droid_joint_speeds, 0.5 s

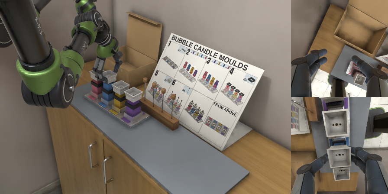R joints -33 11 93 -24 -72 -142, 531 20 140, -1 -1 -100, -100 8 0, 37, tips 0 -27 145, 12 27 146, -12 27 146. L joints 8 20 96 39 -96 100, 640 234 241, 26 5 -97, 22 -98 0, 62, tips 0 40 145, 12 -39 147, -12 -39 146. Torso joints 837. Base. Camera -136 -716 678, 65 54 -54, 65 -76 3

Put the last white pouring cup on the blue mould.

[0.01, -0.01, -0.05, 0.03, 0.06, -0.01, 0.83, 0.000, 0.000, 0.000, 0.000, 0.000, 0.000, 0.000, 0.000, 0.000, 0.00, 0.00, 0.00, 0.00, 0.00, 0.00, 0.51, 0.000, 0.000, 0.000, 0.000, 0.000, 0.000, 0.000, 0.000, 0.000, 0.000, 0.000, 0.000, 0.000]
